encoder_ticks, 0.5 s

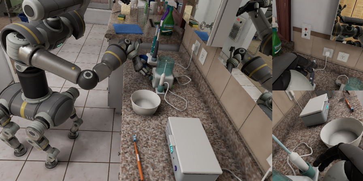R joints 109 2 -70 90 14 -107 165, 789 90 117, 76 39 -52, 27 -92 -30, 37, tips 13 17 104, 19 67 106, 5 66 105, -8 34 55, -18 33 50. L joints 51 116 44 131 98 -83 127, 542 243 415, 60 -44 -66, -57 -82 2, 81, tips 13 10 103, 18 -89 104, 3 -89 105, -11 -90 102, -24 -88 86. Torso joints 96. Camera 925 -796 626, -18 78 -59, 95 29 10
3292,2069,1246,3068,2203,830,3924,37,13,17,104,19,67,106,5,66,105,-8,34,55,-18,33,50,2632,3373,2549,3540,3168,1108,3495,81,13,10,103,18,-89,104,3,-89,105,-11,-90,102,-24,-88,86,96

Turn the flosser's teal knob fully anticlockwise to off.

3185,2069,1335,3141,2230,885,4010,43,13,12,104,19,67,106,5,66,105,-8,34,56,-18,33,49,2633,3373,2549,3540,3168,1107,3494,81,13,10,103,18,-89,104,3,-89,105,-11,-90,102,-24,-88,86,95
